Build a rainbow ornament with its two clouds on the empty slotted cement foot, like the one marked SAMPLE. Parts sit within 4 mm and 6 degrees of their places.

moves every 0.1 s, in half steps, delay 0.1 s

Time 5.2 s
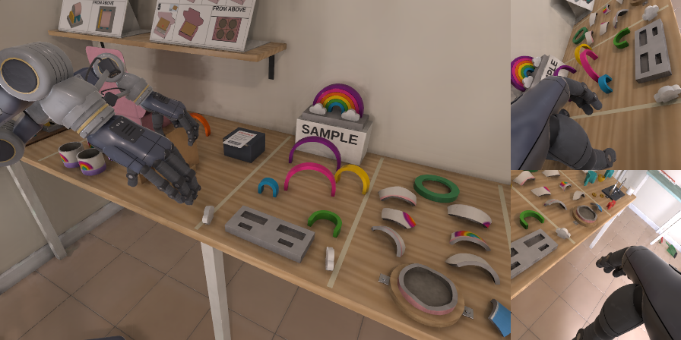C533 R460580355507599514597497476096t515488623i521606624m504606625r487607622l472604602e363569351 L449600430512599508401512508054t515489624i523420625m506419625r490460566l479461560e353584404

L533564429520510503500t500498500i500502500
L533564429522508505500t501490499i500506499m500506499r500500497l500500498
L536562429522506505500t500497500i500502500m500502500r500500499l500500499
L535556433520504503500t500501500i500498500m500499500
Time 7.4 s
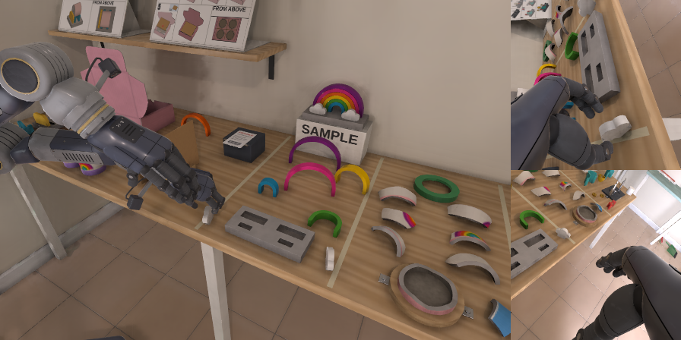C533 R460580355507599514597497476096t515488623i521606624m504606625r487607622l472604602e363569351 L466634403509591541402500522038t515479624i523426625m507427625r490460566l479461560e360583396

L503526512m500505500
L501518508t500497500i500504500m500505500
L499508504t500496500i500504500m500505500
Lt500496500i500504500m500505500
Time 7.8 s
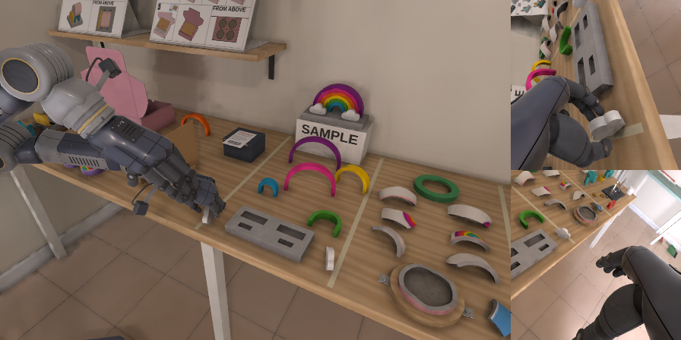C533 R460580355506599514597497476096t515488623i521606624m504606625r487607622l472604602e363569351 L467638405509591541402500522028t515475624i523432625m507433625r490460566l479461560e360582396

Lt500496500i500504500m500505500
Lt500496500i500505500m500505500
Lt500496500i500505500m500505500
Lt499496500i500505500m500505500
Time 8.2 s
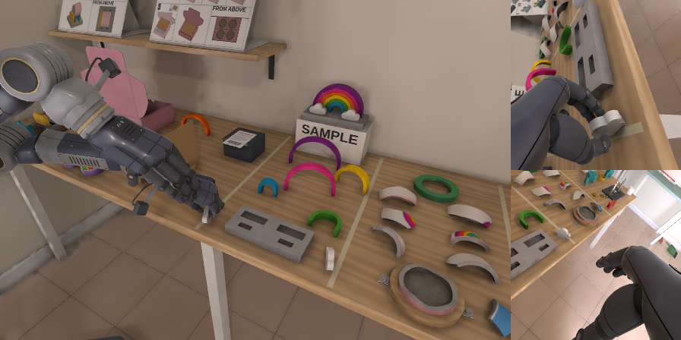C533 R460580355507599514597497476096t515488623i521606624m504606625r487607622l472604602e363569351 L467638406509591541402500522019t516471624i523437625m507438625r490460566l479461560e360582396

L498500499t499496500i500505500m500505500
Lt500496500i500505500m500505500
Lt500500499i500505500m499500500
L498498499t501495498i500502499m499503498
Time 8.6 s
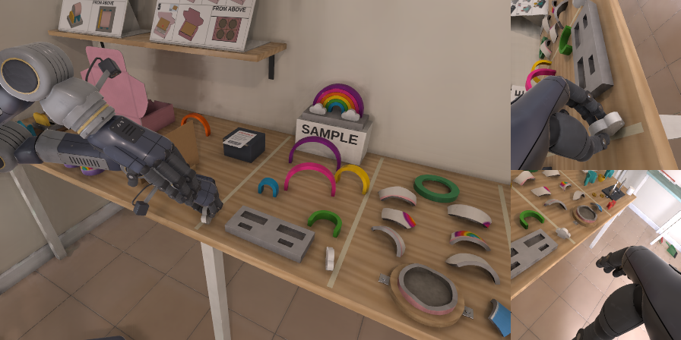C533 R460580355507599514597497476096t515488623i521606624m504606625r487607622l472604602e363569351 L467638405509591541402500522012t515469625i524442626m507443626r490460566l479461560e360582396

L497492500t501485496i499505498m499506497r500500498l500499498
L498482499t502477492i498508496m500510495r500500497l501500497
L498472499t502477492i498510496m500511495l501500497
L498464499i498511495m499512494r500500497l501499497
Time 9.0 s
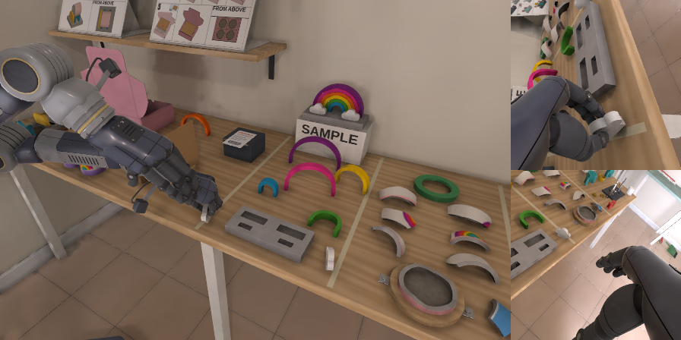C533 R460580355506599514597497476096t515488623i521606624m504606625r487607622l472604602e363569351 L467635405509591541402500522009t515466624i524442625m507443625r490460563l479461557e360582396

L498466499i498511496r500500497l501500498
L498472499l500500498
Lr500500497l500500498
L497494500
